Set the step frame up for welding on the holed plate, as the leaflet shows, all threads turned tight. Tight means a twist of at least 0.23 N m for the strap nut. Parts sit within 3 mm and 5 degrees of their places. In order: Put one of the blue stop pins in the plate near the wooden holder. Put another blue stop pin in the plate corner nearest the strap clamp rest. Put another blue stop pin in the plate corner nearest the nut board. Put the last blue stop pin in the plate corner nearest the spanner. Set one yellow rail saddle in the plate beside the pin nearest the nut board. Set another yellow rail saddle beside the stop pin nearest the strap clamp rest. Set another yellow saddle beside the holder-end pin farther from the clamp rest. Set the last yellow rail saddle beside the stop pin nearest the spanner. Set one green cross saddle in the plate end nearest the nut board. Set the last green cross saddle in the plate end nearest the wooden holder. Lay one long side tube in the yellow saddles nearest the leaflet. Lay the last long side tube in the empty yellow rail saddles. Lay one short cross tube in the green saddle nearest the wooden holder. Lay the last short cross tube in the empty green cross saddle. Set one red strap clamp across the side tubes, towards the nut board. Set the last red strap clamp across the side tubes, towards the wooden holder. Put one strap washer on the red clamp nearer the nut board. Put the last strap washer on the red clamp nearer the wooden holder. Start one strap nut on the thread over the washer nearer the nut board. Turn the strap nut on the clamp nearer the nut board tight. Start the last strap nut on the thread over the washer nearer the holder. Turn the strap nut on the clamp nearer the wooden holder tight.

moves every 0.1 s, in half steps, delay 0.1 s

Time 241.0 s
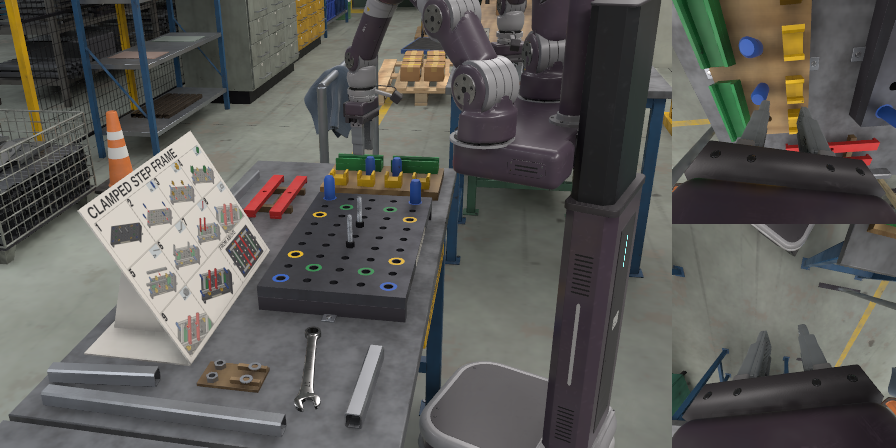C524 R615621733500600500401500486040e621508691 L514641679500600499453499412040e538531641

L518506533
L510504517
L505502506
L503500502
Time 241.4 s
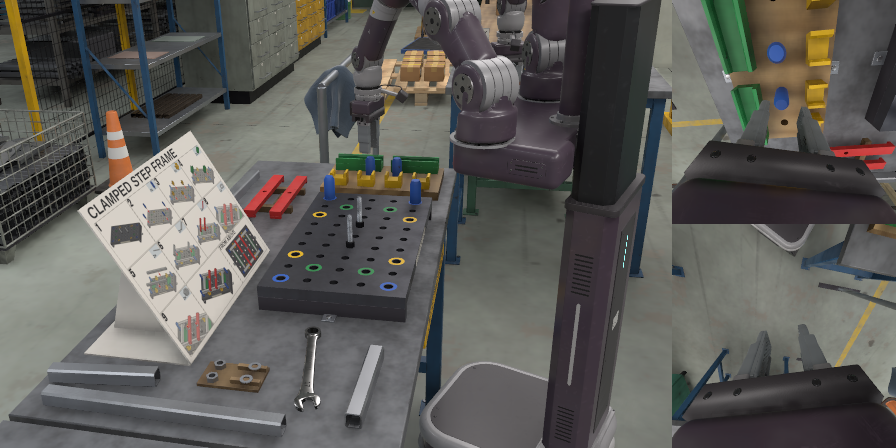C524 R615621732500600500401500486040e621508691 L517643686500600500453500412040e540534646

hold
hold
L500498497
hold
hold
L500498497
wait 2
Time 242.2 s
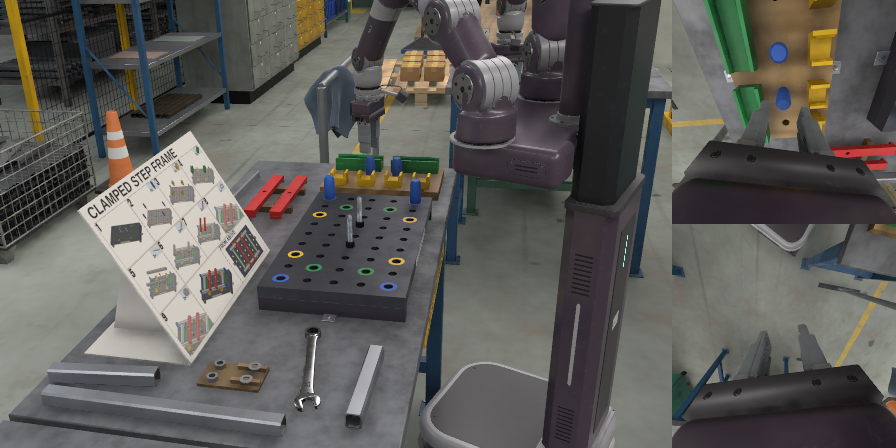C524 R615621732500600500401500486040e621508691 L517643687500600500453500412040e540534646

L500506497
L500514497
L502526497500500503500
L502536497
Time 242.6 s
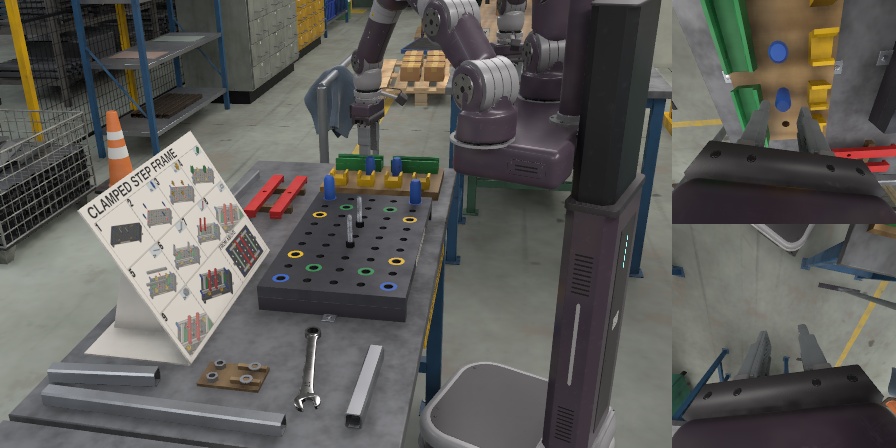C524 R615621732500600500401500486040e621508691 L517645687500600500453500412040e539535647

L501540498
L500538497
L501528496
L501518496
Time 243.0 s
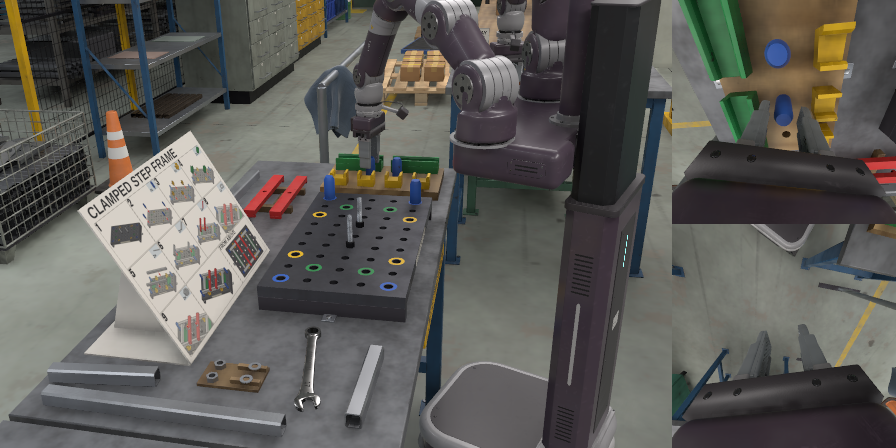C524 R615621733500600500401500486040e621508691 L517653687499600500453499412040e538541650

hold
L501500498
L501498498500498500481
hold
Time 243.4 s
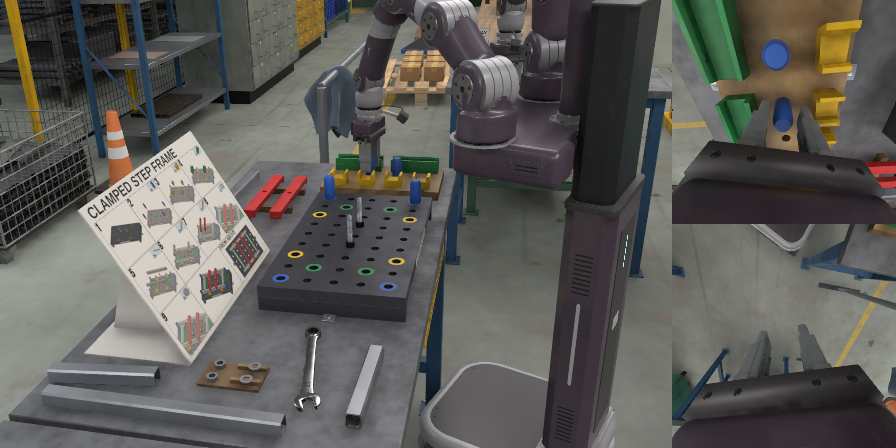C524 R615621732500600500401500486040e621508691 L517656687499600500453500411040e538543651

hold
hold
L500498497501502498490
L500494497501502498490
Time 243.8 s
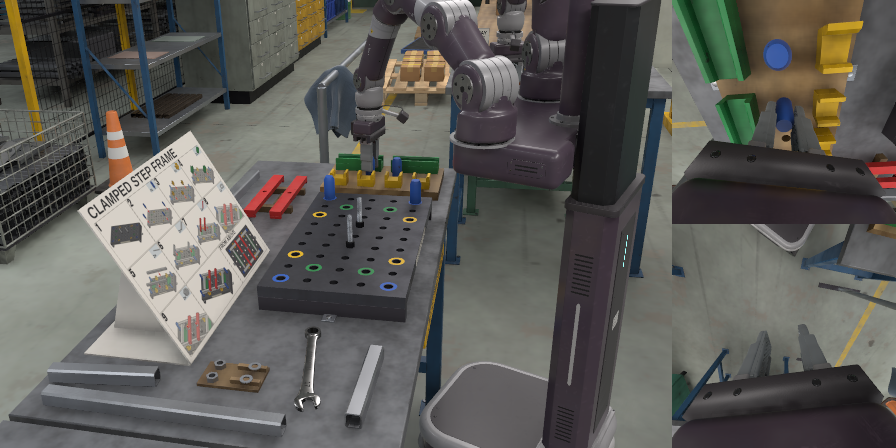C524 R615621732500600500401500486040e621508691 L517656687499600500454500411024e538543651

L500486497500500500490
L500470497
L502458497
L502454497
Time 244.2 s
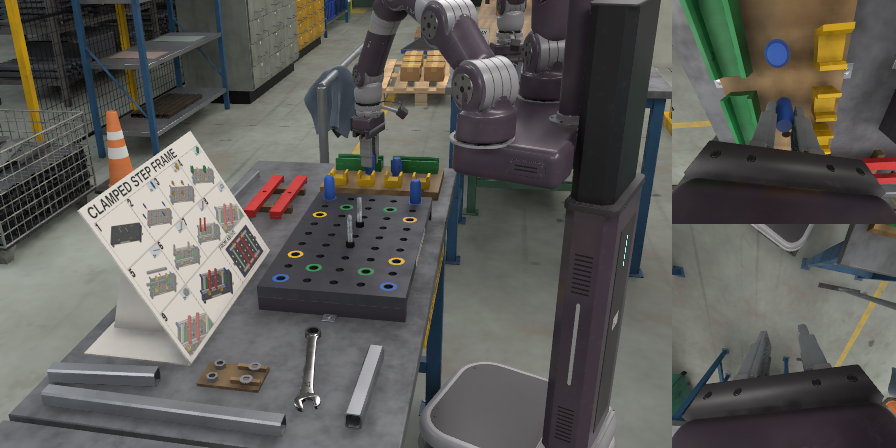C524 R615621733500600500401500486040e621508691 L517652687500600500454500411024e538541650

L500454497
L498466499
L500480500
L501490498
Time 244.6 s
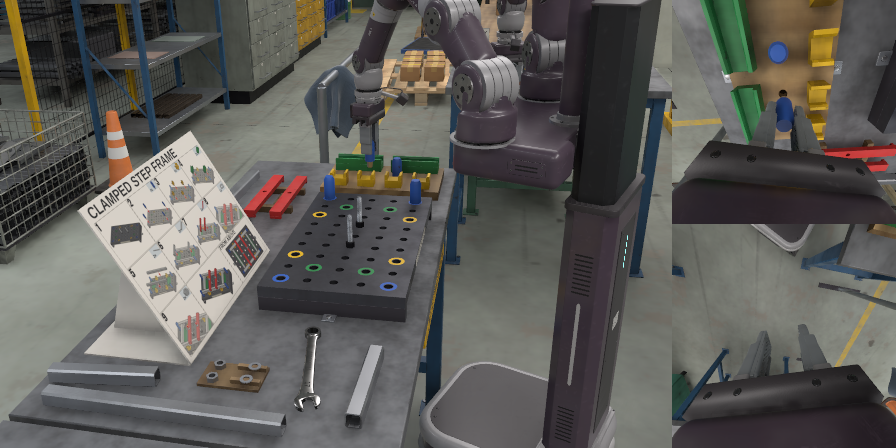C524 R615621732500600500401500486040e621508691 L517644687500600500454500411024e540535647

hold
hold
hold
L500486497
L500474497
